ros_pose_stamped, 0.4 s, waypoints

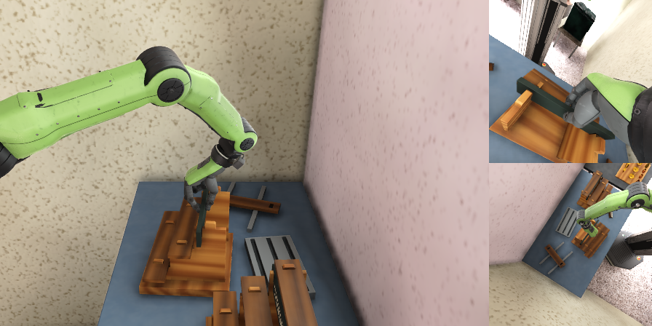R 466 -398 193, 5 -5 -100, -37 93 -7, 6, tips 15 33 124, 24 54 124, 7 54 125, -10 43 55. Base. Camera -412 -844 800, 84 32 -44, 37 -93 4
pose: {position: {x: 0.4660, y: -0.3981, z: 0.1927}, orientation: {x: -0.188, y: 0.982, z: -0.030, w: 0.018}}
gripper: {position: 0.0057}
thumb: {thumb_x: 0.0152, thumb_y: 0.0334, thumb_z: 0.1236}
index: {index_x: 0.0236, index_y: 0.0540, index_z: 0.1242}
middle: {middle_x: 0.0075, middle_y: 0.0542, middle_z: 0.1251}
ring: {ring_x: -0.0099, ring_y: 0.0432, ring_z: 0.0553}
base: {forward: 0.0000, left: 0.0000, turn_left: 0.000}

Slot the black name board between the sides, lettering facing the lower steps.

pose: {position: {x: 0.4663, y: -0.3980, z: 0.1864}, orientation: {x: -0.188, y: 0.982, z: -0.029, w: 0.017}}
gripper: {position: 0.0000}
thumb: {thumb_x: 0.0179, thumb_y: 0.0554, thumb_z: 0.1151}
index: {index_x: 0.0213, index_y: 0.0439, index_z: 0.1199}
middle: {middle_x: 0.0063, middle_y: 0.0468, middle_z: 0.1217}
ring: {ring_x: -0.0099, ring_y: 0.0427, ring_z: 0.0557}
